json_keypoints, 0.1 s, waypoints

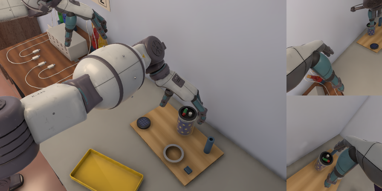R 918 -401 153, 4 -5 -100, 60 -80 6, 119, tips 22 -14 152, 34 129 154, 9 130 154. L 693 -26 275, 0 0 -100, -100 0 0, 119, tips 21 14 152, 30 -130 154, 6 -130 154. Camera 588 -840 809, 26 62 -74, 92 -39 0
{"right": {"points": [913.4, -394.9, 272.9, 876.7, -345.4, 148.7, 960.1, -456.2, 157.7], "thumb": [21.6, -14.1, 151.8], "index": [33.8, 129.3, 153.8], "middle": [8.9, 129.8, 154.3]}, "left": {"points": [693.3, -26.0, 395.3, 623.7, -26.1, 275.3, 762.7, -26.0, 275.2], "thumb": [21.4, 13.5, 151.9], "index": [29.9, -129.6, 153.6], "middle": [5.8, -130.1, 154.5]}}

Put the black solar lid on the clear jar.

{"right": {"points": [895.9, -380.0, 270.7, 859.7, -330.8, 146.7, 941.7, -440.4, 155.2], "thumb": [21.6, -8.8, 153.3], "index": [33.7, 124.5, 154.9], "middle": [8.9, 125.7, 154.3]}, "left": {"points": [693.2, -26.0, 395.3, 623.6, -26.1, 275.3, 762.6, -25.9, 275.3]}}
